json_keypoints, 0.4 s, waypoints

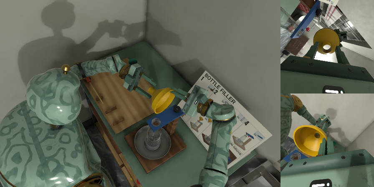R 523 -55 1200, -30 94 -13, 73 32 61, 4. L 467 14 1165, 31 -95 -6, 47 10 88, 56. Base. Camera 132 -391 1845, 34 49 -80, 84 -54 2
{"right": {"points": [559.3, -168.5, 1216.1, 514.4, -58.9, 1193.3, 531.7, -51.4, 1207.6]}, "left": {"points": [429.3, 127.6, 1172.7, 484.8, 17.5, 1198.3, 449.0, 10.2, 1131.8]}, "base": [0.0, 0.0, 0.000]}

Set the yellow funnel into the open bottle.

{"right": {"points": [558.7, -168.5, 1216.0, 515.2, -58.3, 1194.2, 529.8, -52.0, 1206.3]}, "left": {"points": [424.5, 143.3, 1174.3, 480.1, 33.3, 1200.0, 444.7, 26.0, 1133.3]}, "base": [0.2, -0.1, -0.001]}
